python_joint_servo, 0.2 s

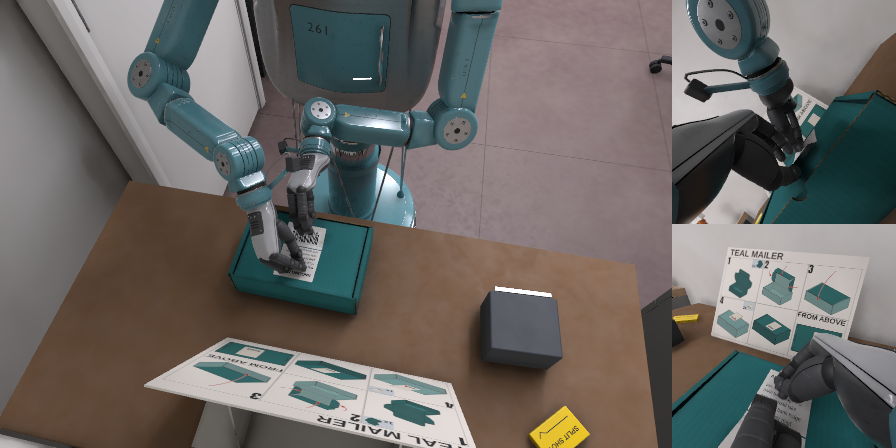R joints 56 24 -66 92 32 -49 78, 558 14 89, 1 58 -81, 100 0 1, 0, tips 13 48 122, 17 53 126, 5 37 118. L joints 31 7 -72 103 -53 -87 63, 483 7 97, 65 24 -72, -75 8 -65, 19, tips 16 -29 124, 21 -62 125, 4 -63 125. Torso joints 309. Base. Camera 934 186 878, -51 -14 -85, -22 98 -3
right.servo_j([0.981, 0.415, -1.150, 1.612, 0.557, -0.861, 1.358])
right.gripper.move(0.000)
right.move_thumb(0.013, 0.048, 0.122)
right.move_index(0.017, 0.053, 0.126)
right.move_middle(0.005, 0.037, 0.118)
left.servo_j([0.549, 0.119, -1.252, 1.794, -0.918, -1.519, 1.092])
left.gripper.move(0.019)
left.move_thumb(0.016, -0.029, 0.124)
left.move_index(0.021, -0.062, 0.125)
left.move_middle(0.004, -0.063, 0.125)
torso.move(0.309)
base.move(0.000, 0.000, 0.000)

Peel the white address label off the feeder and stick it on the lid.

right.servo_j([0.980, 0.409, -1.157, 1.579, 0.561, -0.853, 1.346])
right.move_thumb(0.018, 0.062, 0.115)
right.move_index(0.020, 0.035, 0.119)
right.move_middle(0.004, 0.044, 0.122)
left.servo_j([0.532, 0.115, -1.230, 1.860, -0.844, -1.561, 1.007])
left.gripper.move(0.027)
left.move_thumb(0.013, -0.020, 0.125)
left.move_middle(0.004, -0.062, 0.125)
